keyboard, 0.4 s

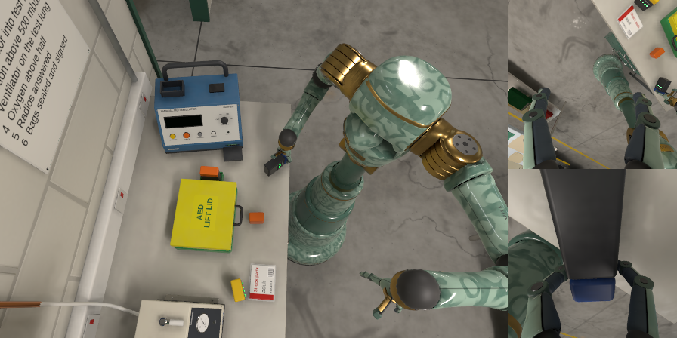R 131 1203 553, 0 100 0, -63 0 78, 35, tips 0 -24 97, 0 22 97. L 283 751 20, 0 100 0, -66 0 75, 83, tips 0 50 96, 0 -49 97. Camera 1245, 1 92 38, 100 -1 0

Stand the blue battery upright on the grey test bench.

R> l1 x21 thumb 0 34 -20 index 0 -42 -33
